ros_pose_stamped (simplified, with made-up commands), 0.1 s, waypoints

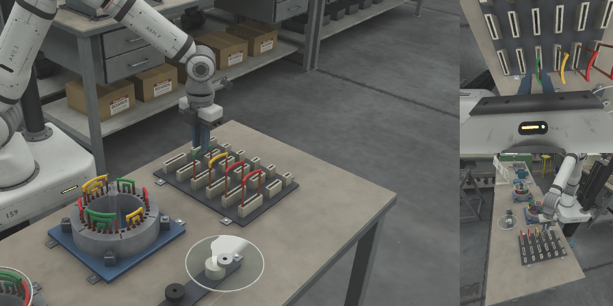R 381 391 979, 0 0 -100, 100 9 0, 19. Camera 1246 -345 1675, -60 59 -54, 68 73 3
pose: {position: {x: 0.3811, y: 0.3906, z: 0.9790}, orientation: {x: 0.673, y: 0.739, z: 0.000, w: 0.001}}
gripper: {position: 0.0191}

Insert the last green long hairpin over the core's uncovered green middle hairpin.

pose: {position: {x: 0.3811, y: 0.3906, z: 0.9690}, orientation: {x: 0.675, y: 0.738, z: 0.000, w: 0.001}}
gripper: {position: 0.0001}
